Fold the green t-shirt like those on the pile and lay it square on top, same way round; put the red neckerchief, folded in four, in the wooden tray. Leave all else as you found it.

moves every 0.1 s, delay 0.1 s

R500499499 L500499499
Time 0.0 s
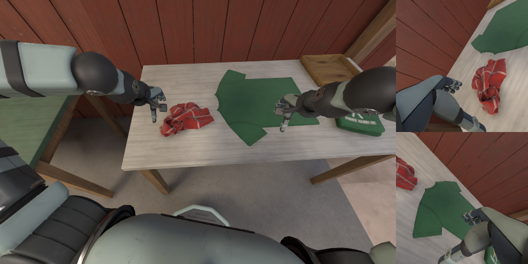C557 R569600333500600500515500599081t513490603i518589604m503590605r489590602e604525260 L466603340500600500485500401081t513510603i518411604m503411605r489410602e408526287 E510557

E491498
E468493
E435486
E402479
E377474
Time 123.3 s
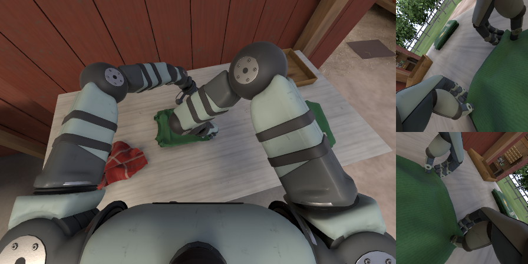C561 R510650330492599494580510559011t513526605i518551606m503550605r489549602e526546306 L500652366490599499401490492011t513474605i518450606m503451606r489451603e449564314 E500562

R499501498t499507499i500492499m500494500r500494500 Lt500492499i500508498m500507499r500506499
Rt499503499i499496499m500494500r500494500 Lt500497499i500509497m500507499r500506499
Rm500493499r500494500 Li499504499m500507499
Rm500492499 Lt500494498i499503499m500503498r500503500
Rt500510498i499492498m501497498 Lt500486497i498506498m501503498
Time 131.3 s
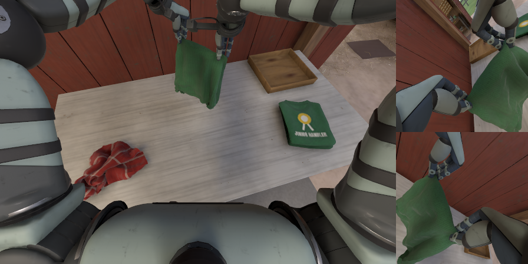C561 R517578366500600500511500599003t516527606i519543606m503542606r489539603e554512286 L485579383500600500437500422000t512470605i516456606m502459606r489462602e440527298 E500562

R501499513501491500500 L497499501500490500500
R501499512500491500500 L497499501500491500500
R500499511500491501500 L498499501500491500500
R500499511500491501500 L497499501500491500500
R501499511500491500500 L498499500500492500500
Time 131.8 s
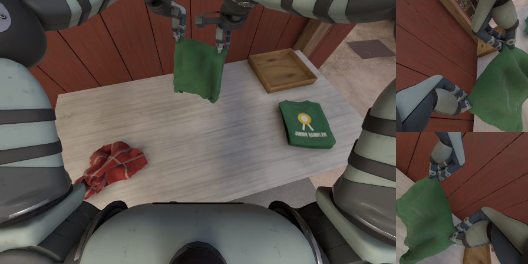C561 R518578374500600500492500600002t516527606i519543606m504542606r489539603e557516290 L483579385500600500454500411000t512470605i516456606m502459606r489462602e442526298 E500562

R501499511500492500500 L498499500500492500500
R500500510501492500500 L498499500500492500500
R500499510501492500500 L497500500501492501500
R501499509500493500500 L498500500501493500500
R500499508500493500500 L499499500500493500500
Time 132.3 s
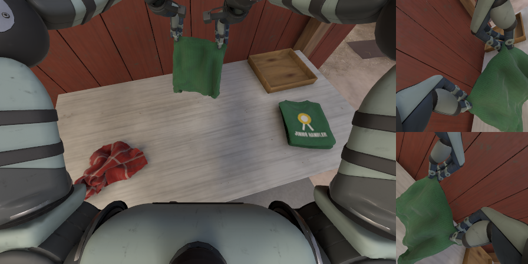C561 R518578380500600500478500598002t516527606i519543606m504541606r489539603e557518293 L481579385500600500466500406000t512470605i516456606m502459606r489462602e444525297 E500562

R499499508500493500500 L499499500500493500500
R500500507500494500500 L499499499500494500500
R500499507501494501500 L499499499500494500500
R500499506501494501500 L499499499500494500500
R500499506500495500500 L499499499500495500500
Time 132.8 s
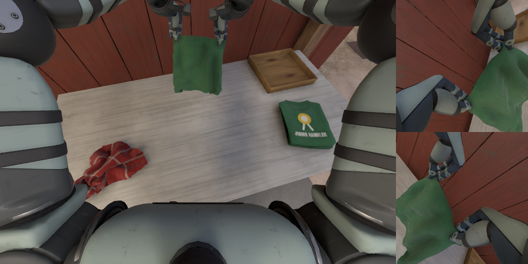C561 R517578385500600501465499594002t516527606i519543606m504541606r489539603e557522297 L481579386500600500479500402000t511470605i516456606m502459606r489462602e447525297 E500562

R500499505500496500500 L499499499500496500500
hold
R500499499500499500500
hold
hold
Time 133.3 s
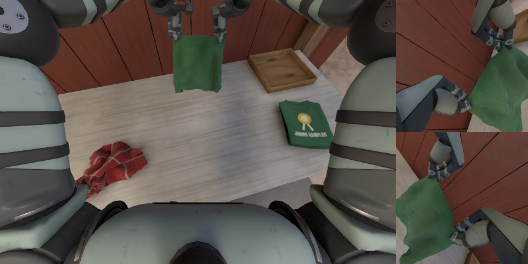C561 R517578387500600500461500592002t517527606i519543606m504541606r489539603e557524298 L480579386500600500483500401000t511470605i516456606m502459606r489462602e447525297 E500562

hold
hold
hold
hold
hold
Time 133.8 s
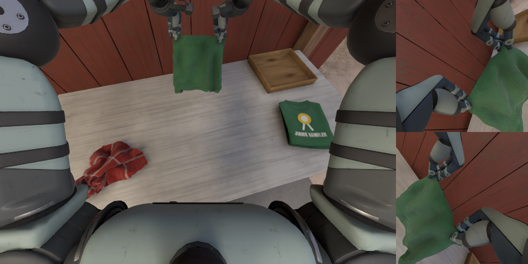C561 R517578387500600500461500592002t517527606i519543606m504541606r489539603e557524298 L480579386500600500483500402000t511470605i516456606m502459606r489462602e447525297 E500562

hold
hold
hold
hold
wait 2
B500499500
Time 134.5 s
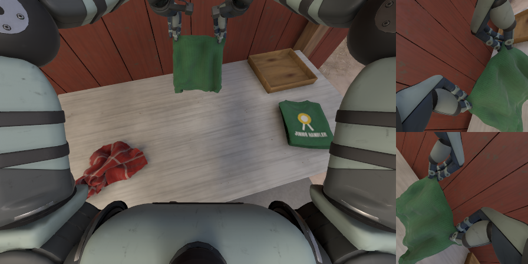C561 R517578387500600500461500592002t517527606i519543606m504541606r489539603e557524298 L480579386500600500483500402000t511470605i516456606m502459606r489462602e447525297 E500562

B499495500
B498487500
B498479500
B497471499
B496464499
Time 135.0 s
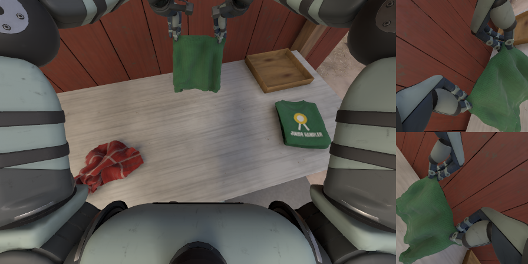C561 R518578387500600500461500592002t517527606i519543606m504541606r489539603e556524298 L481579386500600500483500402000t511470605i516456606m502459606r489462602e447525297 E500562

B495458499
B494452499
B493447499
B493442500
B492439499
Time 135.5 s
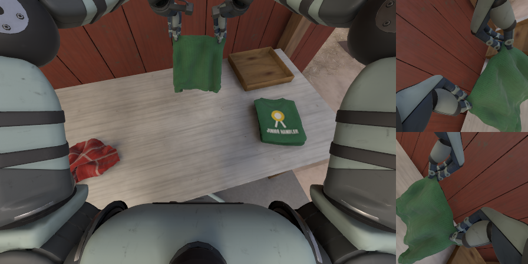C561 R517578387500600500461500592002t517527606i519543606m504541606r489539603e554524298 L481579386500600500483500402000t511470605i516456606m502459606r489462602e445525297 E500562

B492435499
B492434499
B492433499
B492434499
B492435499
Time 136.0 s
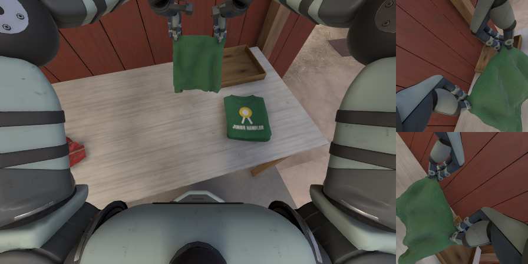C561 R517578387500600500461500592002t517527606i519543606m504541606r489539603e553524299 L480579386500600500483500402000t511470605i516456606m502459606r489462602e443525297 E500562

B492437499
B492440499
B493444499
B494448499
B495454499
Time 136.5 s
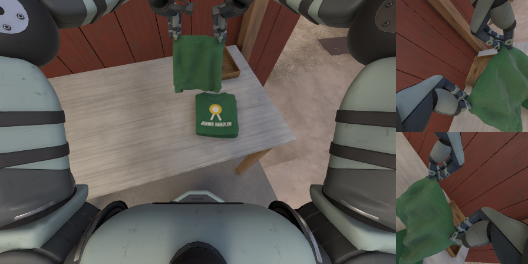C561 R517578387500600500461500592002t517527606i519543606m504541606r489539603e553524299 L480578386500600500483500402000t511470605i516456606m502459606r489462602e444525298 E500562

B495460499
B496467499
B497474500
B498482500
B498490500
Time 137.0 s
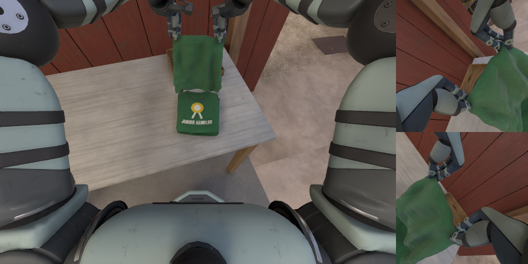C561 R517578387500600500461500592002t517527606i519543606m504541606r489539603e554524299 L480579386500600500483500402000t511470605i516456606m502459606r489462602e445525297 E500562

hold
hold
hold
hold
hold
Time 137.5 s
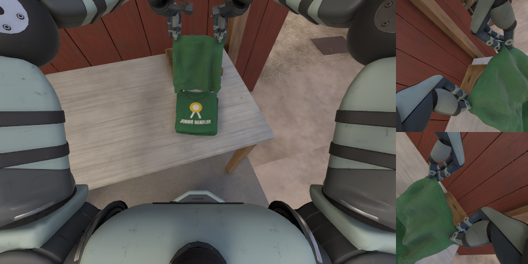C561 R517578387500600500461500592002t517527606i519543606m504541606r489539603e557524298 L480579386500600500483500402000t511470605i516456606m502459606r489462602e448525297 E500562

hold
hold
hold
hold
hold
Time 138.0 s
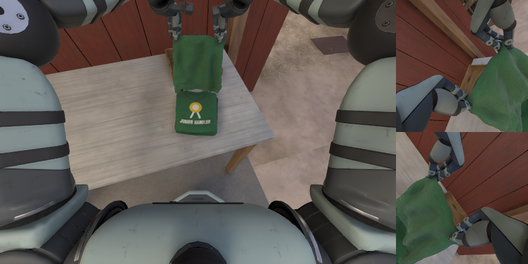C561 R517578387500600500461500592002t517527606i519543606m504541606r489539603e557524298 L480579386500600500483500402000t511470605i516456606m502459606r489462602e447525297 E500562

hold
hold
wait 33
R499500503501500500500 L499500502501500500500
R498500507503500500500 L497500507503500500500
R497501509504500500500 L497501510504500500500
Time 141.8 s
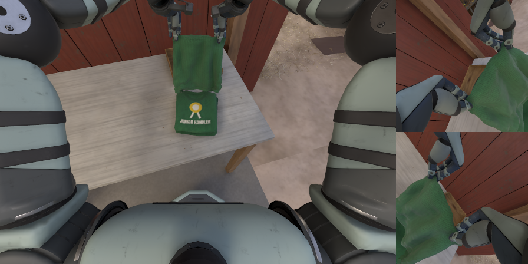C561 R517578388500600501461499592002t517527606i519543606m504541606r489539602e556524299 L480579387500600501483501402000t511470605i516456606m502459606r489462602e447525298 E500562

R497502510504500500500 L497502510504500500500
R497503510504500500500 L496503509504500500500
R497503509505500500500 L496503509505500500500
R497504508505500500500 L497504509505500500500
R497504508505501500500 L497505508505499500500
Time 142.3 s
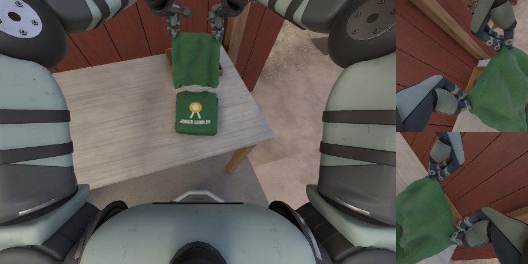C561 R515580394500600509462491592002t517528606i519543606m504541606r489539602e554527301 L478581394500600509483509402000t511470605i516456606m502459606r489462602e447528299 E500562

R498506507506501500500 L498506507506499499500
R499507504506500500500 L498508505506500499500
R500509502504500500500 L499510502504500500500
R500511501503500500500 L500511500503500500500
R500515500 L500514500
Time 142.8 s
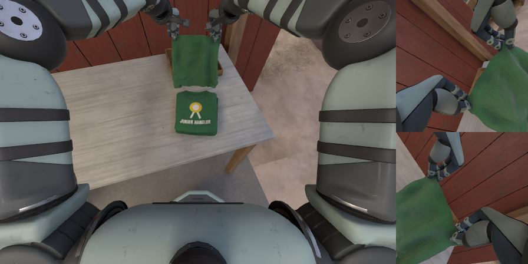C561 R514584398500598518462483591002t516528606i519543606m504541606r489539602e554529303 L477585397500598518483518403000t511469605i516456606m502459606r489462602e444530301 E500562

R500517500502500501500 L500517501502500500500
R500517500 L500517500
R500513498502500500500 L500513498501500500500
R501509493 L500509493
R501506487 L500506487
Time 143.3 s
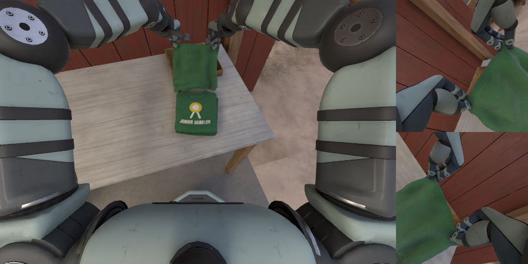C562 R514593398500598521462480591002t516528606i519543606m504541606r489539603e556531304 L477594397500598520483520403000t511469605i516456606m502459606r489462602e442532302 E500562

R500504481 L500503482
R500503479 L500503479
R500503480 L500504479
R500503481 L500503482
R500503482 L500503483
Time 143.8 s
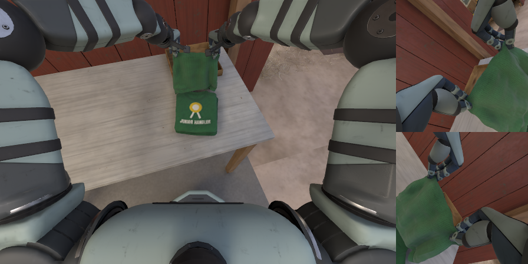C561 R515596389499598521463480591002t516528606i519543606m504541606r489539602e560527301 L478596388500598521483520404000t511469605i516456606m502459606r489462602e438529300 E500562

R500502482 L499503482
R500502482 L499503482
R500502483 L500502483e493499497
R500503483 L500503483
R501503484 L500504484
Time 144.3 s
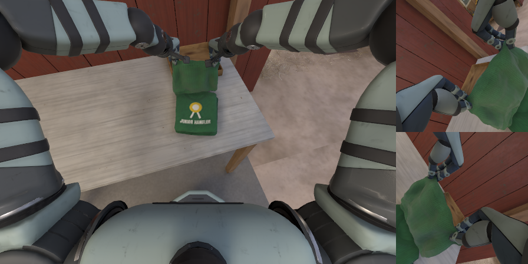C561 R515597380499598521462480590002t516528606i519543606m504541606r489539602e563523298 L478598380500598521483520404000t511469605i516456606m502459606r489462602e434526296 E500562

R501504485 L500504485501500501500
R500504485e506500499 L500504485
R500505485501500500500 L500505485501500500500
R500506486 L500505486
R500506487501500500500 L500506487501500500500
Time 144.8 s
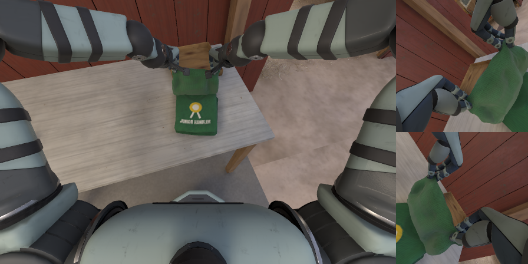C561 R515600372499598522463479590002t516528606i519543606m504541606r489539602e566521295 L478601371500598522483522404000t511469605i516456606m502459606r489462602e431524294 E500562

R500506487 L500506488
R500505488501500500500 L500506489501500500500
R500505489502500500500 L500506489
R500505490 L500505490501500500500
R501506491 L500505491
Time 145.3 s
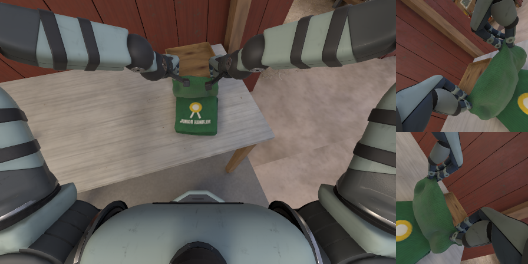C561 R515604367499597524463477590002t516528606i519543606m504541606r489539602e567521294 L478604366500597524483523404000t511469605i516456606m502459606r489462602e430524293 E500562

R500505492 L500505492
R500504493501500500500 L500505493501500500500
R500502495 L500503495
hold
hold
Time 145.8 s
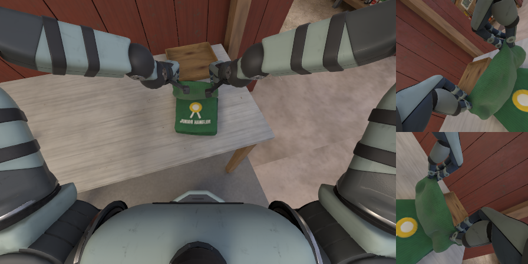C561 R515606364500597525463477590002t516528606i519543606m504541606r489539602e567521294 L478607363500597525483525405000t511469605i516456606m502459606r489462602e430524293 E500562

hold
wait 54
R500502495 L500502495
R500505492 L501505492
R501507490501500500500 L501507490501500500500
R501508489 L501508490
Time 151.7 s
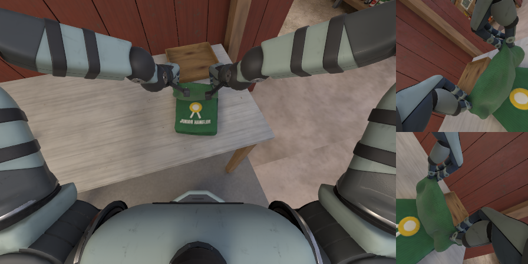C561 R515608362500597525463476590002t516528606i519543606m504541606r489539602e567521294 L478608361500597525483525405000t511469605i516456606m502459606r489462602e430524293 E500562

R501509489501499500500 L500509489501500500500
R500510488502499500500 L500510488
R500512487 L501512487502500500500
R501512486501500500500 L501513486
R501513486501500500500 L501513486501500501500
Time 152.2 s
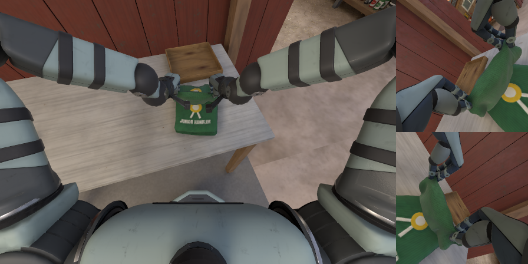C561 R516614356499596528462474589002t516528606i519543606m504541606r489539602e566522296 L479614355500596528483527405000t511469605i516456606m502459606r489462602e432525295 E500562

R501514486502500500500 L501513486502500500500e506507508
R501514486502500500500 L501514486e506509509
R501514486502500500500 L501514486502500500500e509509509
R501514486502500500500 L500514486
R500514486502500500500 L501515486502500500500
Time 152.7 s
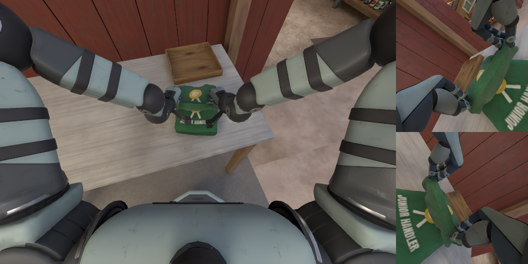C561 R516622349499595531462471588002t517528606i519543606m504541606r489539602e564524299 L479622348500595531483530406000t512469605i516456606m502459606r489462602e436529299 E500562

R500515486 L501515486
R500514487502500500500 L500515487502500500500
R500514487 L500514488
R500514488501500500500 L500514488501499500500
R500513489 L500513488501499500500
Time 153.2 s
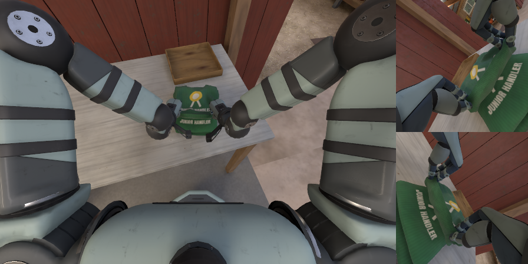C561 R516630343499594533462469587002t517528606i519543606m504541606r489539602e558529303 L479631342500594533483533407000t512469605i516456606m502459606r489462602e443534303 E500562

R500512489 L501512489
R500511490 L501512490
R500511491 L500511491
R500509492 L499509492
R499507493 L500508493
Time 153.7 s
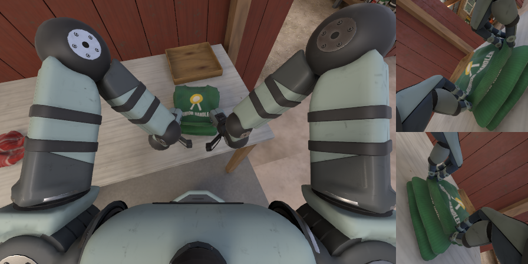C561 R517637338499594534462469587002t517528606i519543606m504541606r489539602e553535307 L480637337499594534483533407000t512469605i516456606m502459606r489462602e453540307 E500562

R499504495
hold
L500500498
hold
hold
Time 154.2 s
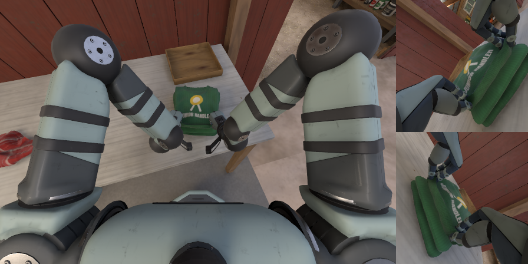C561 R517638337499594534462469587002t517528606i519543606m504541605r489539602e551537308 L480639336499594534483533407000t512469605i516456606m502459606r489462602e456542308 E500562

hold
L500499498
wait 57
R500500497 L500500497
R499500495501500500500 L500500496
R499500494 L500501495
R499501494 L500501494501500500500
R499501494 L500500494
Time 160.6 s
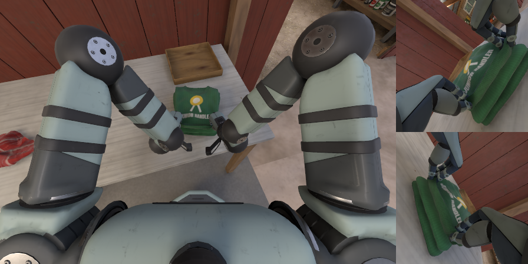C561 R517638336499594534462468587002t517528606i519543606m504541606r489539602e549537308 L480639335499594534483533407000t512469605i516456606m502459606r489462602e458543308 E500562

R499501494 L500500494
R499500495500501500500 L499501494
R499500496 L499501495e509501498
R499500497 Le506499498
hold
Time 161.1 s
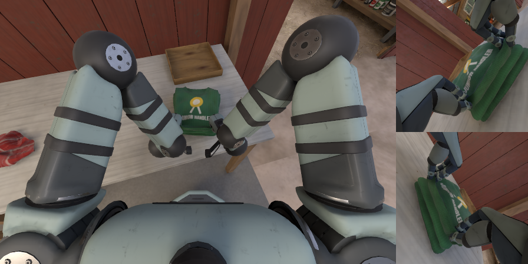C561 R516639334499594534463468587002t517528606i519543606m504541605r489539602e546539308 L479640333499594534483534407000t512469605i516456606m502459606r489462602e463544308 E500562

hold
L500500498
hold
R499500497
hold
hold
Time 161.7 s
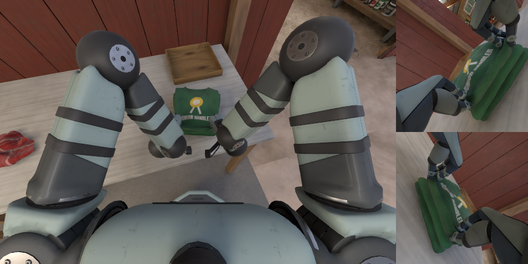C561 R516639334499594534463468587002t517528606i519543606m504541605r489539602e545539308 L479640333499594534483534407000t512469605i516456606m502459606r489462602e464544308 E500562

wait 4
Rt498524491m500494497
Rt498518494i498493497m500499498r500503500 Lt502485495i501509497m501502498r500496500
Rt497507497i499502499m500506499r500509500 Lt501496498i502499499m501494499r500491500
Rt496500498i499509500m500510500r500510500 Lt501503499i501493499m501490499r500489501
Rt496499498i500509499m500510500r500510500 Lt500504499i500491500m501490499r500493500
Rt497498499i500507498m500508500r501507500 Lt500505500i500489499r500493500
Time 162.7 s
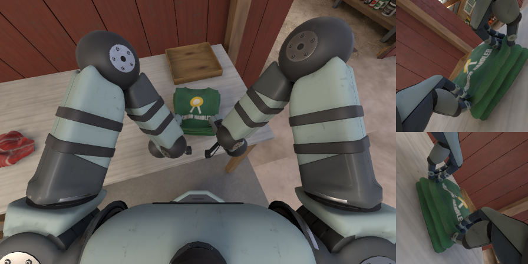C561 R516639334499594534463468587007t514529605i518549606m503548605r489547602e545539308 L479640333499594534483534407005t512470604i518453606m503452605r489453602e464544308 E500562

Rt498498499m500503500 Lt500503500i500495499m500497500
Rt500499500i500499500r500502500 Lt500501500i500500499
Rt500497501i500501501m500502501r500504500 L500500498500501500500t500502500i500501500m500499500r500497500
R499499497499500500500 L500500496499501500500i500499500m500498500r500497500
R499499495498500500500t500497500i500503500m500503500r500504500 L500499494498500500500t500502500r500497500
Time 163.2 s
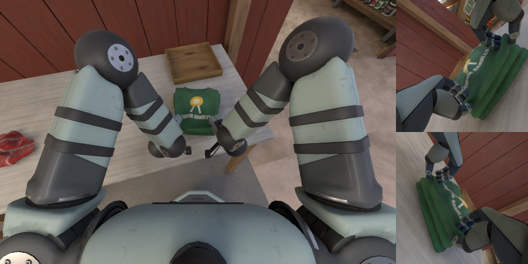C561 R516639334499594534463468587016t512525604i518554605m503554605r490553602e545539308 L479640333499594534482533407014t512474604i518447605m503447605r489447602e463544308 E500562

R500499493497500500500t500494500i500505500m500505500r500506500 L501499493497500500500t500505500i500495500m500495500r500495500
R500499493497500499500t500494500i500506500m500506500r500506500 L500500493497500500500t500507500i500494500m500493500r500493500
R499499493497500500500 L500500493496500500500
R499499493496500500500t501500500i500501500m501500500r500499500 L500499492495500500500t500501500i500499500m500499500r500499500
R500497494495500500500t500498500i500502500m500502500r500502500 L500497493495500500500t500502500i500498500m500498500r500498500
